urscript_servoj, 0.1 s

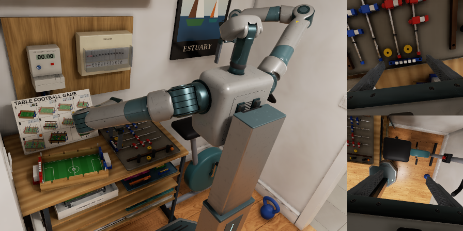R joints -15 130 22 117 127 -76 35, 461 -387 1376, 0 0 -100, 0 -100 0, 128. L joints 55 43 -82 93 63 -75 140, 576 270 886, 0 -1 -100, -100 3 0, 124. Torso joints 916. Base. Camera -569 806 1903, 65 -54 -53, -57 -81 14
servoj([-0.2545, 2.2772, 0.3823, 2.0411, 2.2115, -1.3184, 0.6163]) # right
rq_move(0) # right
servoj([0.9630, 0.7497, -1.4282, 1.6277, 1.1067, -1.3146, 2.4453]) # left
rq_move(9) # left
set_torso([0.916])
set_base([0.000, 0.000, 0.0000])

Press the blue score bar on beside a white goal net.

servoj([0.9623, 0.7526, -1.4274, 1.6286, 1.1072, -1.3139, 2.4434]) # left
set_base([0.000, 0.000, 0.0001])
